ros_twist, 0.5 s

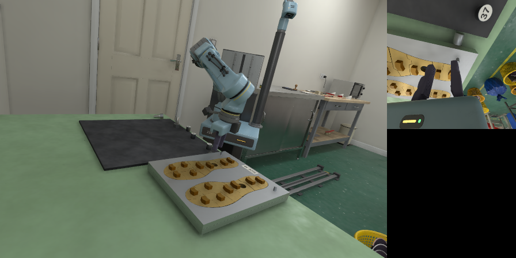R 644 81 71, -1 -9 -100, -98 21 -1, 33. Camera 1356 172 336, -92 -25 -31, -31 94 17

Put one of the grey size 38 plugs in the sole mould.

twist: {linear: {x: -0.064, y: -0.035, z: -0.041}, angular: {x: 0.17, y: -0.07, z: -0.79}}
gripper: {position: 0.033}
